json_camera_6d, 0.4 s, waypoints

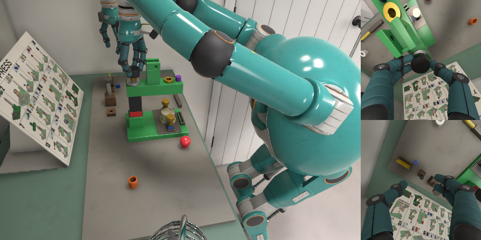R -253 -280 993, -5 79 61, 76 42 -49, 55, tips 0 -37 145, 12 35 147, -12 36 146. L -141 -154 777, -5 79 61, -36 55 -75, 32, tips 0 25 146, 12 -23 146, -12 -25 147. Base. Camera 599, 5 -79 -61
{"right": {"position": [-0.253, -0.280, 0.993], "rotation": [0.647, -0.440, 0.622, 0.761, 0.424, -0.491], "gripper": 0.055, "thumb": [0.000, -0.037, 0.145], "index": [0.012, 0.035, 0.147], "middle": [-0.012, 0.036, 0.146]}, "left": {"position": [-0.141, -0.154, 0.777], "rotation": [0.933, 0.255, -0.253, -0.355, 0.553, -0.753], "gripper": 0.032, "thumb": [0.000, 0.025, 0.146], "index": [0.012, -0.023, 0.146], "middle": [-0.012, -0.025, 0.147]}, "base": [0.000, 0.000, 0.000]}

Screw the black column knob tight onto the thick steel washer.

{"right": {"position": [-0.253, -0.280, 0.994], "rotation": [0.647, -0.440, 0.622, 0.761, 0.424, -0.491], "gripper": 0.055, "thumb": [0.000, -0.037, 0.145], "index": [0.012, 0.035, 0.147], "middle": [-0.012, 0.036, 0.146]}, "left": {"position": [-0.141, -0.156, 0.778], "rotation": [0.985, -0.066, 0.159, 0.166, 0.611, -0.774], "gripper": 0.040, "thumb": [0.000, 0.029, 0.145], "index": [0.012, -0.027, 0.146], "middle": [-0.012, -0.029, 0.147]}, "base": [0.000, 0.000, 0.000]}
